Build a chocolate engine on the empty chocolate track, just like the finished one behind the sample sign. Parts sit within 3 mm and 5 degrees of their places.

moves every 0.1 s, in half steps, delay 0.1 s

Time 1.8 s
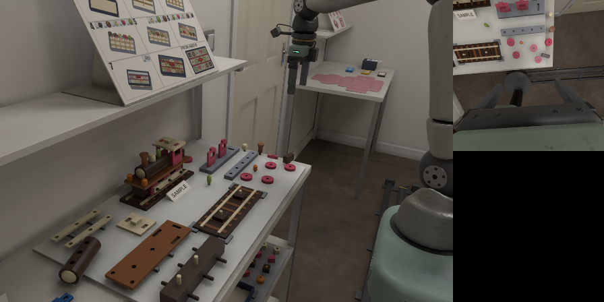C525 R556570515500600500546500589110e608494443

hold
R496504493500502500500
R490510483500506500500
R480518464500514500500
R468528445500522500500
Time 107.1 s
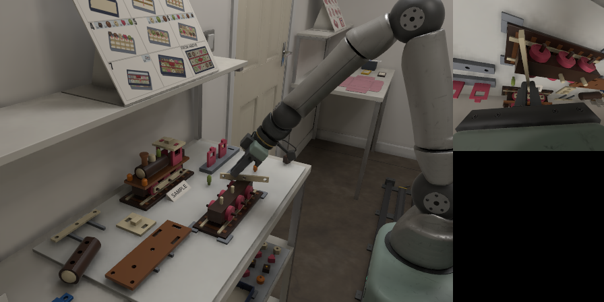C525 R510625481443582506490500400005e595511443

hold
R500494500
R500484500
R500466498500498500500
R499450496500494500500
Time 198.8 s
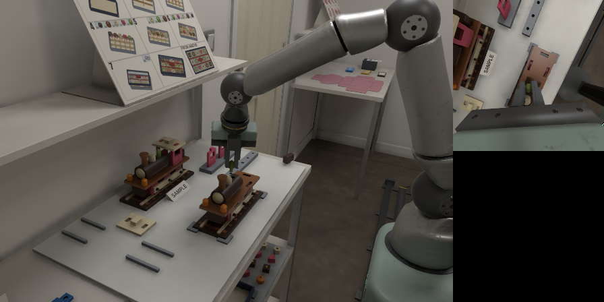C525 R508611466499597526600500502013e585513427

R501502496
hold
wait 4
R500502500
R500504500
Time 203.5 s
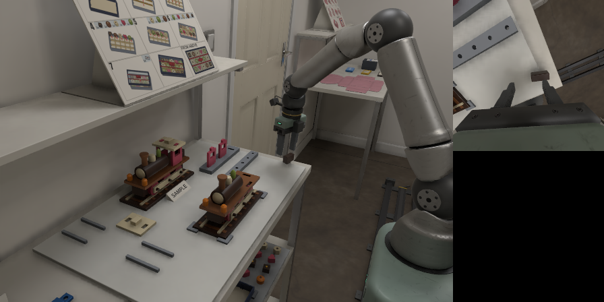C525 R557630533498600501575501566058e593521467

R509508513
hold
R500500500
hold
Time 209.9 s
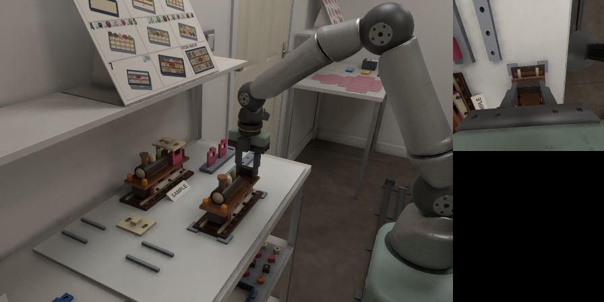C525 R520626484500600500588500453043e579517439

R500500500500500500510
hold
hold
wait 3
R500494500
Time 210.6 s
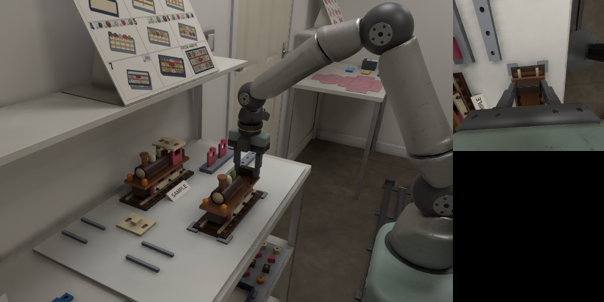C525 R520626484500600500588500453053e580517439

R500486500
R500474500
R500466502500498500500
R495466511504488499500
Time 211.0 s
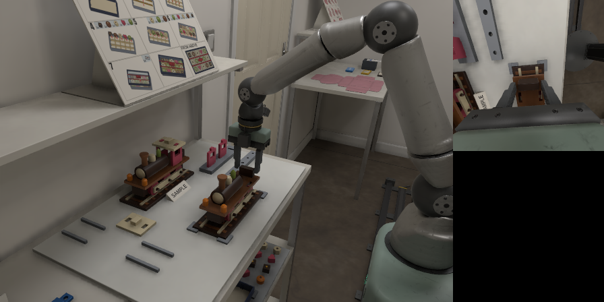C525 R520622484500600500588500453053e581516438

R488472524507476498500
R483482529509468496500
R482490531509466496512
R482496531511466497500
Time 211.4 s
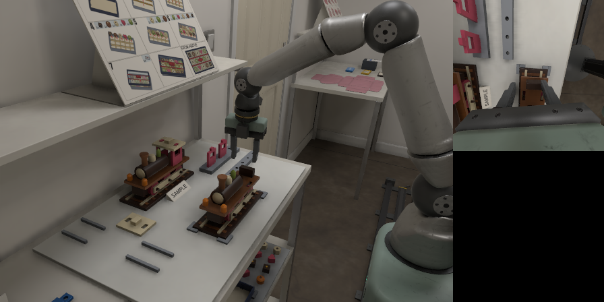C525 R517616489502600506596500471053e581516438

R482498533511466499500
R482496533511466499500
R482498533510466500500
R480500532512466501500
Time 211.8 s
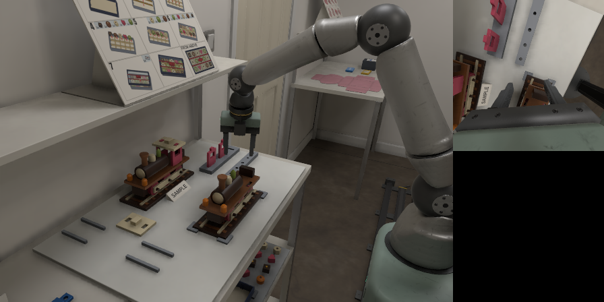C525 R513615496501599514600500497065e579517440

R480498532512466501500
R478498532510466502500
R480500532510466502500
R480500530512466503500
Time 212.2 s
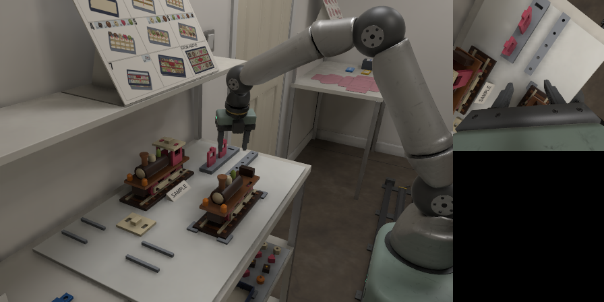C525 R508615503495598521597500523065e578519443

R478500530511466505500
R478500530509466504500
R480500532509466504500
R478500530511466507500
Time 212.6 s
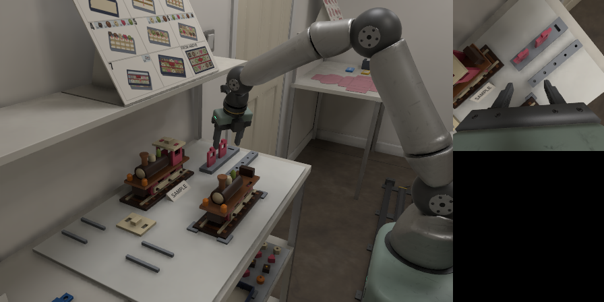C525 R504615510486595526588500547065e577520446

R478498530510466509500
R476500529508466508500
R476500529506466508500
R477500527506466508500
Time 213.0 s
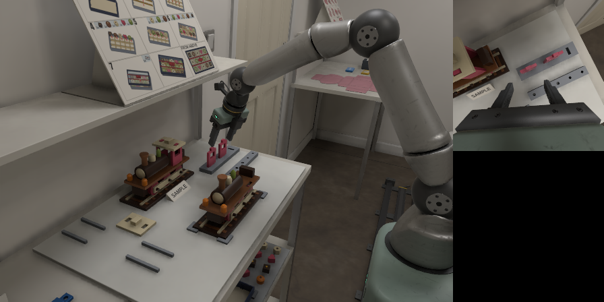C525 R499615516475593528575500566065e579521451

R479500526506466508500
R482500524506470508500
R482498522506474508500
R488500516504480507500
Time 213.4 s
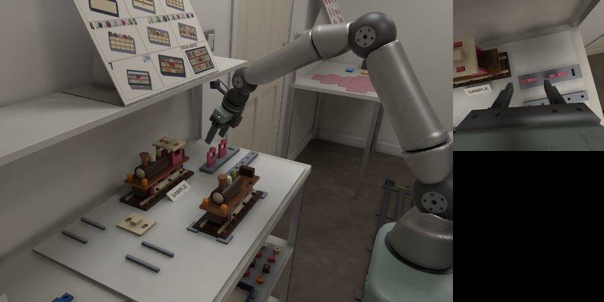C525 R494615522462589524554500584065e581522459

R491500510501488504500
hold
R498500500500498500500
hold
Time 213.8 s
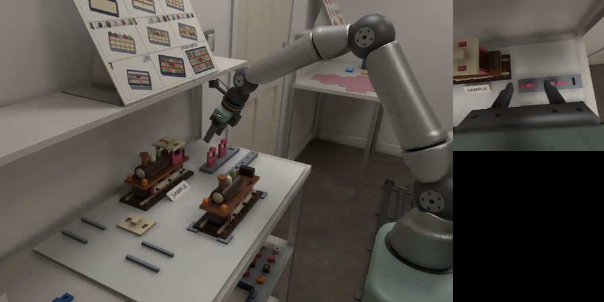C525 R493615524458588522547500588065e583524463

hold
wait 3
R500512502
R498528501
R495546503
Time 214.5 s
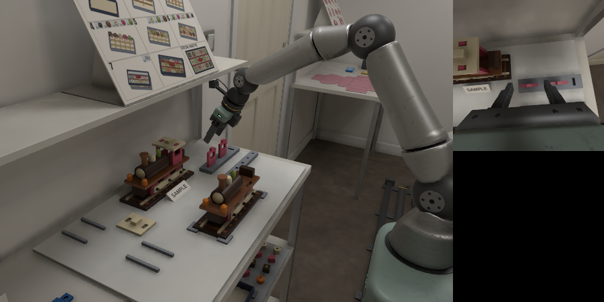C525 R493615524458588522547500588065e583524463

R495556503500498500500
R497554503
R498540501
R498524500
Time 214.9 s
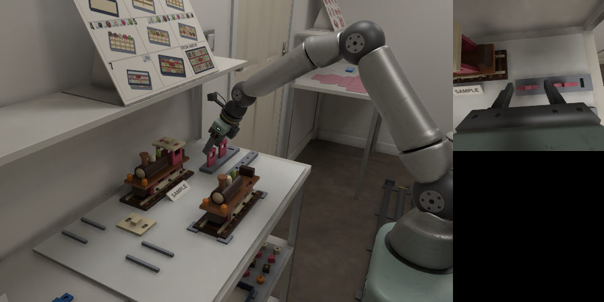C525 R492626525458588521546500589065e579528467

R498512500
hold
hold
R500500500500500500479
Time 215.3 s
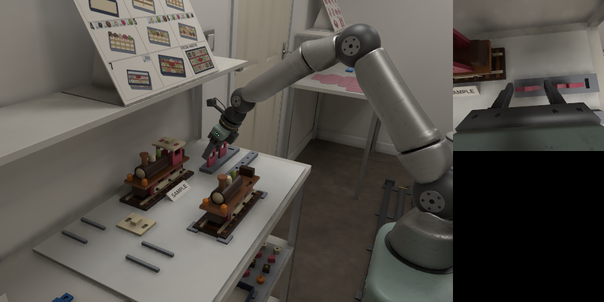C525 R491630525458588522546500589065e578530468

hold
hold
hold
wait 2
R500494500
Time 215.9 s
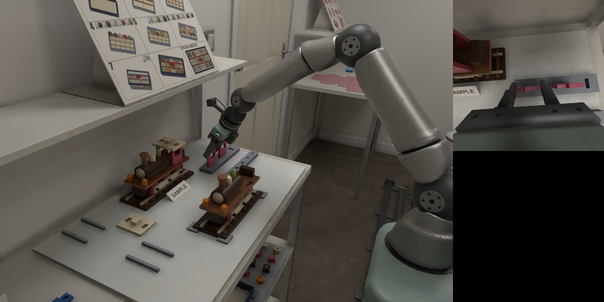C525 R491630525458588522546500589049e578530468

R500484500
R503468495
R506456483
R516450452
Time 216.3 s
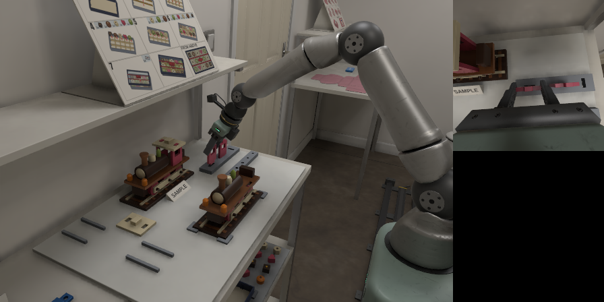C525 R492625524458588522546500589049e579528467

R525454424
R532460405
R535470401
R536480398
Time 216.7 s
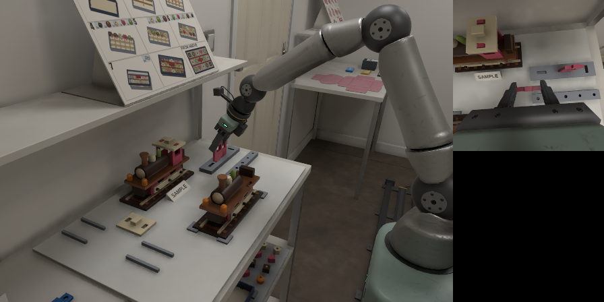C525 R496617510458588522546500589049e586518455

R535486399
R532492405
R529496416500502500500
R521502439
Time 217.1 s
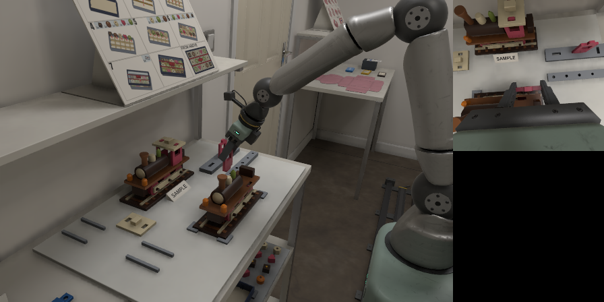C525 R504613488458588522546500589049e595511441

R513504462
R504504483
hold
R500500500
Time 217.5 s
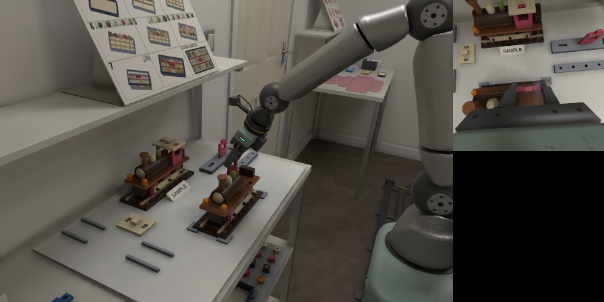C525 R507614478458588522547500588049e599509435

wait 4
R500502500
R500506500
R502510500500498498500
R502510500
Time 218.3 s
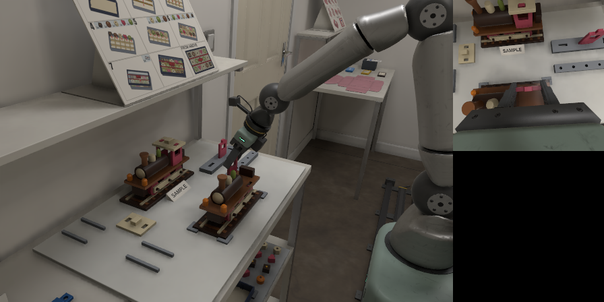C525 R507614478458588522547500588049e598509435

R500512500498500500500
R500512500
R500508500500500500500
R500504500
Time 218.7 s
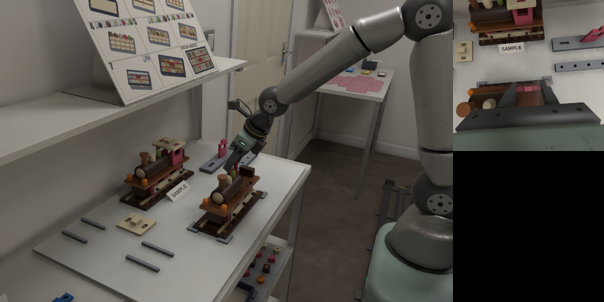C525 R508617478459589521546500589049e597509436

hold
hold
hold
R500502500500500500510
hold
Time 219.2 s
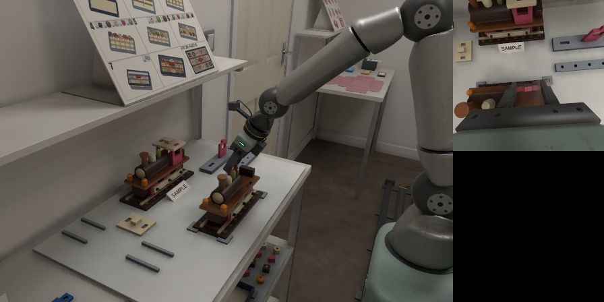C525 R508617478458588521546500589049e597510436

hold
hold
hold
hold
R500492500
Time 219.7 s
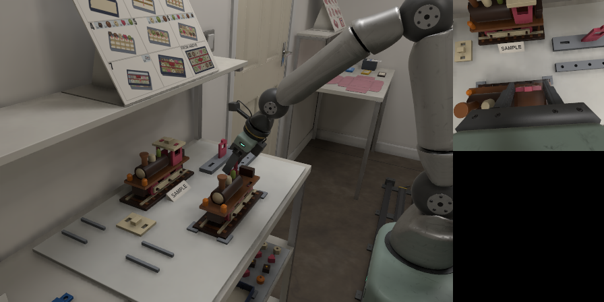C525 R508618478458588521546500589059e596510437

R502484499
R507472496
R511462497
R512458509
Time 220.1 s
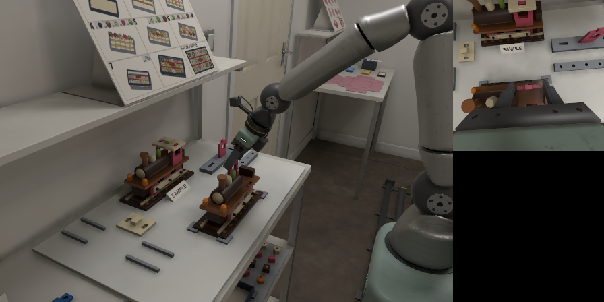C525 R509613478458588521546500589059e599509435

R507462531
R498480565
R491500595500500500505
R486512608
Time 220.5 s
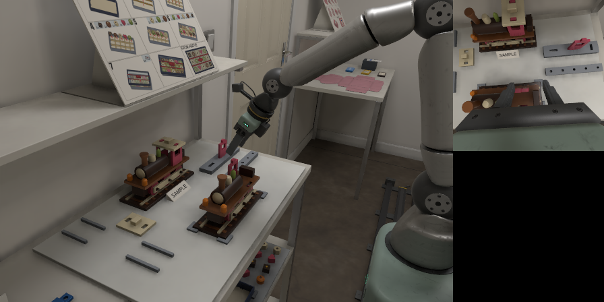C525 R509607488459588521546500589061e602508436

R485514610
R485516610
R486516608
R484516607
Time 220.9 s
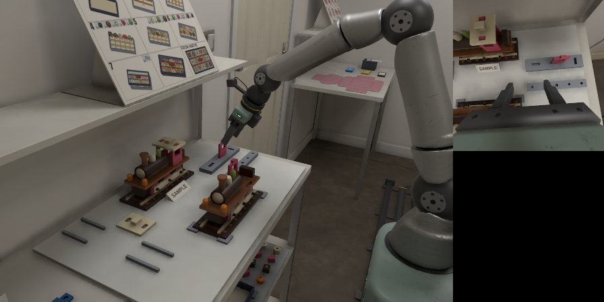C525 R506610512459589521546500589064e594513449

R484518605
R486516599502502500500
R487514587
R491510564
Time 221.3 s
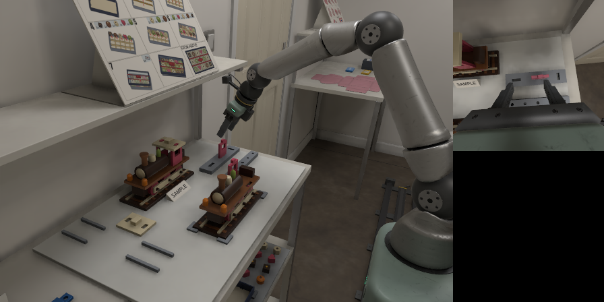C525 R503614534459589522547500588064e587522464

R494506540
R498502518
hold
R500500500
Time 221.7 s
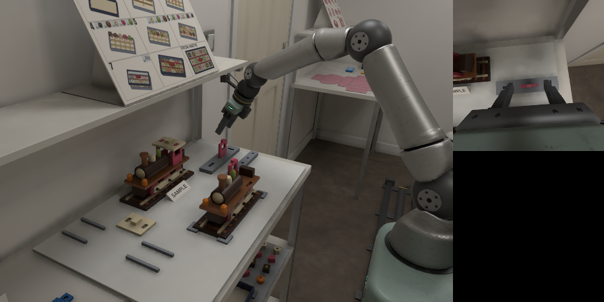C525 R502615542459588522547500588064e585527471

hold
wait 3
R500512500
R498526501500498500500
R497546503
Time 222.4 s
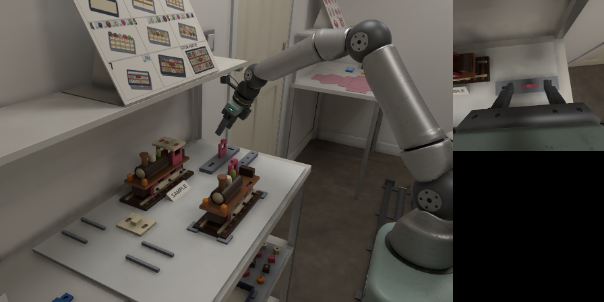C525 R502617542459588522547500588064e585527471

R497558503
R496552501
R498540501
R498524500
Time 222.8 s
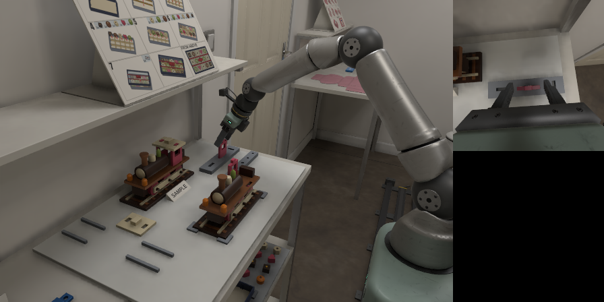C525 R501628543459588522546500589064e582531475

R500514500
hold
hold
R500498500500500500479
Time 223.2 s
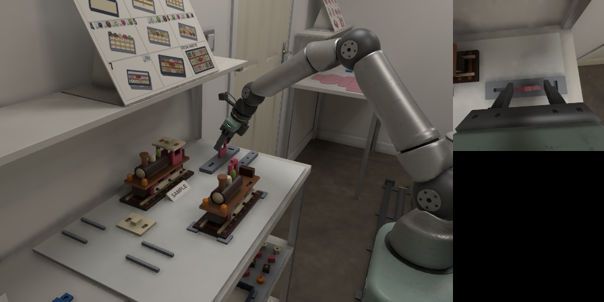C525 R501630543459588522546500589064e582533476

hold
R500500500
hold
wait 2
R500494500
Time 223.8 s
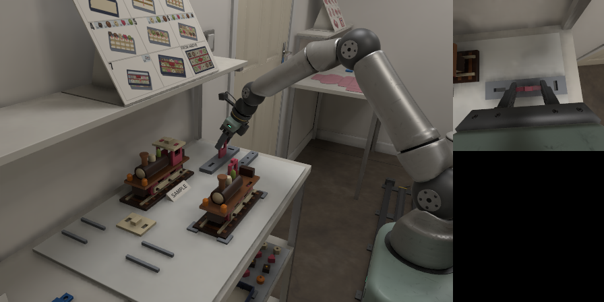C525 R501630543459588522546500589049e582533476

R500484500
R500466500
R501452496
R504430483
